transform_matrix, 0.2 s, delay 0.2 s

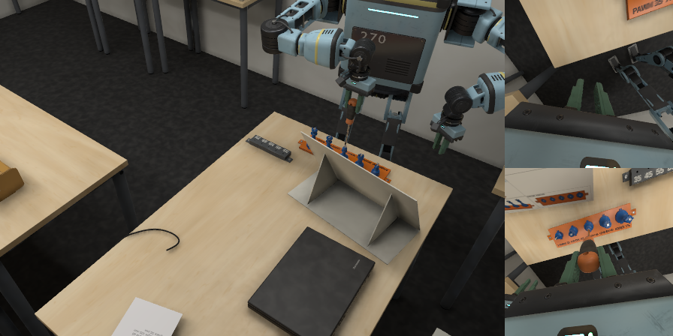R 384 -45 997, 0 1 -100, -31 -95 -1, 32. L 328 277 865, 0 0 -100, -71 -71 1, 21. Base. Camera 1688 98 1898, -67 -27 -69, -37 93 0
right matrix: 0.951 -0.309 0.001 0.384 -0.309 -0.951 0.009 -0.045 -0.001 -0.009 -1.000 0.997; gripper: 0.032
left matrix: 0.708 -0.707 -0.004 0.328 -0.707 -0.708 -0.005 0.277 0.001 0.006 -1.000 0.865; gripper: 0.021
base: 0.000 0.000 0.000

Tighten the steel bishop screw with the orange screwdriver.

right matrix: 0.827 0.563 0.001 0.383 0.563 -0.826 0.014 -0.047 0.009 -0.011 -1.000 0.997; gripper: 0.000
left matrix: 0.708 -0.707 -0.005 0.328 -0.707 -0.708 -0.005 0.277 0.000 0.007 -1.000 0.865
